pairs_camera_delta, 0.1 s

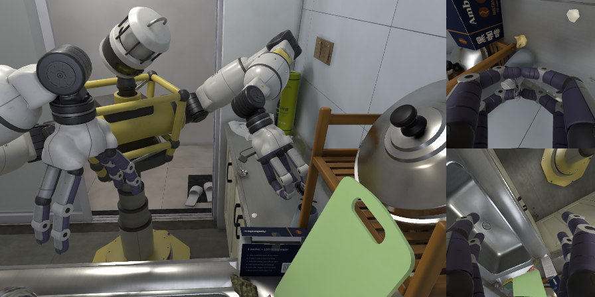R -314 146 751, -3 89 46, 44 -40 80, 202, tips 29 -117 235, 29 116 235, -29 116 235, -29 -116 235. L 233 148 968, 45 89 -10, -8 15 98, 0, tips 29 13 210, 29 -10 210, -29 -13 211, -29 13 211. Camera 678, 3 -89 -46

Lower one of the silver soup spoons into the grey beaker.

R: index index_x=+0 index_y=+0 index_z=+0 middle middle_x=+0 middle_y=+0 middle_z=+0 ring ring_x=+0 ring_y=+0 ring_z=+0 | L: position x=+0 y=+0 z=+0 grip=+16 thumb thumb_x=+0 thumb_y=+12 thumb_z=+1 index index_x=+0 index_y=-14 index_z=+1 middle middle_x=+0 middle_y=-12 middle_z=+0 ring ring_x=+0 ring_y=+11 ring_z=+0
